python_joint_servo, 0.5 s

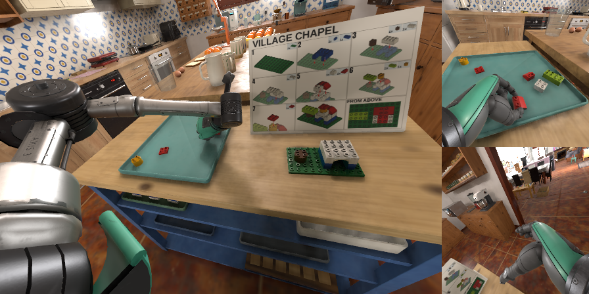R joints 43 108 31 120 -90 82 -65, 467 -318 424, 72 43 -54, 50 -86 -1, 96, tips 15 -12 123, 21 106 124, 4 106 125, -13 107 122, -28 104 102. L joints 139 63 -131 115 -127 100 -5, 562 416 31, 57 25 -78, 39 -92 -1, 14, tips 15 -27 124, 16 -68 125, 6 -43 64, -10 -41 58, -21 -41 52. Torso joints 111. Base. Head 38 25. Camera 212 57 347, 55 56 -63, 58 -79 -19
right.servo_j([0.751, 1.891, 0.548, 2.089, -1.568, 1.432, -1.129])
right.gripper.move(0.096)
right.move_thumb(0.015, -0.012, 0.123)
right.move_index(0.021, 0.106, 0.124)
right.move_middle(0.004, 0.106, 0.125)
right.move_ring(-0.013, 0.107, 0.122)
right.move_little(-0.028, 0.104, 0.102)
left.servo_j([2.418, 1.107, -2.281, 2.006, -2.225, 1.752, -0.094])
left.gripper.move(0.014)
left.move_thumb(0.015, -0.027, 0.124)
left.move_index(0.016, -0.068, 0.125)
left.move_middle(0.006, -0.043, 0.064)
left.move_ring(-0.010, -0.041, 0.058)
left.move_little(-0.021, -0.041, 0.052)
torso.move(0.111)
base.move(0.000, 0.000, 0.000)
head.move(0.662, 0.437)

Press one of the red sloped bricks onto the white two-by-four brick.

left.servo_j([2.532, 1.161, -2.215, 2.133, -2.234, 1.724, -0.315])
left.gripper.move(0.000)
left.move_thumb(0.017, -0.049, 0.117)
left.move_index(0.019, -0.046, 0.118)
left.move_middle(0.006, -0.044, 0.063)
left.move_ring(-0.010, -0.043, 0.056)
